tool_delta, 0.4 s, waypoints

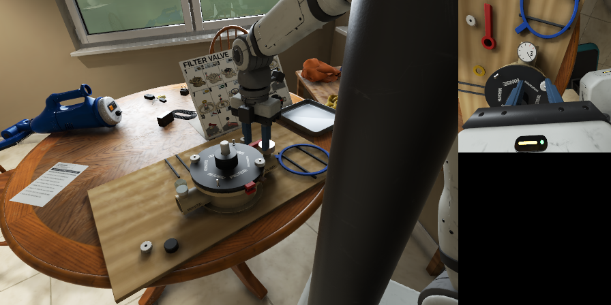R 34 370 565, 0 100 1, 76 1 -65, 44. Base. Camera 529, -6 57 82, 100 10 0

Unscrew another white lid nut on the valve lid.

R476527505500499516500 B500500500
